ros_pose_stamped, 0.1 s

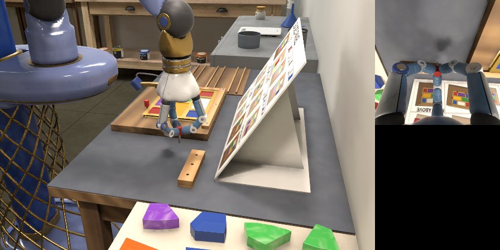R 530 -251 61, 0 0 -100, 42 91 0, 9, tips 0 -12 131, 11 6 132, -11 6 132. Base. Camera 739 -929 435, -24 86 -45, 97 26 -2
pose: {position: {x: 0.5298, y: -0.2509, z: 0.0607}, orientation: {x: 0.213, y: 0.977, z: 0.001, w: 0.001}}
gripper: {position: 0.0087}
thumb: {thumb_x: 0.0000, thumb_y: -0.0124, thumb_z: 0.1315}
index: {index_x: 0.0111, index_y: 0.0061, index_z: 0.1318}
middle: {middle_x: -0.0105, middle_y: 0.0059, middle_z: 0.1319}
base: {forward: 0.0000, left: 0.0000, turn_left: 0.000}

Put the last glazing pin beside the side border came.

pose: {position: {x: 0.5022, y: -0.1944, z: 0.0611}, orientation: {x: 0.213, y: 0.977, z: 0.003, w: -0.003}}
gripper: {position: 0.0000}
thumb: {thumb_x: 0.0000, thumb_y: -0.0057, thumb_z: 0.1268}
index: {index_x: 0.0020, index_y: 0.0011, index_z: 0.1257}
middle: {middle_x: -0.0007, middle_y: 0.0007, middle_z: 0.1250}
base: {forward: 0.0000, left: 0.0001, turn_left: 0.000}
